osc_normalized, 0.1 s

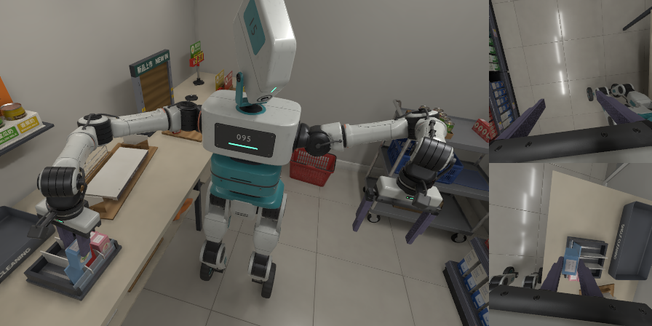R 553 -349 218, 0 -21 -98, -2 -98 21, 35. L 326 441 308, 0 0 -100, 0 -100 0, 128. Base. Camera 858 147 851, -78 -15 -60, -24 97 7

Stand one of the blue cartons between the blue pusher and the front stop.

[0.007, 0.007, -0.035, 0.000, 0.000, 0.000, 0.48, 0.000, 0.000, 0.000, 0.000, 0.000, 0.000, -1.00, 0.000, 0.000, 0.000]
